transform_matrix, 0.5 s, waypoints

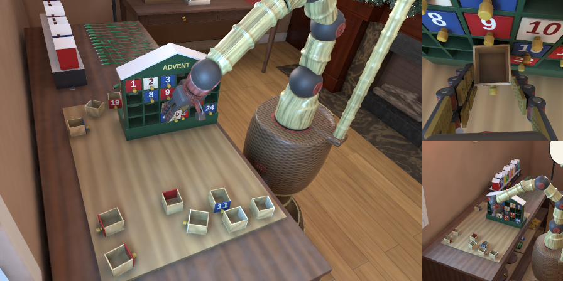R 522 -212 147, -11 -56 -82, -98 20 -1, 49. Camera 1095 444 778, -58 -48 -65, -70 70 11
matrix: -0.168 -0.980 -0.109 0.522 -0.804 0.200 -0.561 -0.212 0.571 -0.007 -0.821 0.147; gripper: 0.049

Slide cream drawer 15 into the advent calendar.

matrix: -0.223 -0.965 -0.134 0.522 -0.829 0.261 -0.495 -0.222 0.513 0.001 -0.859 0.149; gripper: 0.043
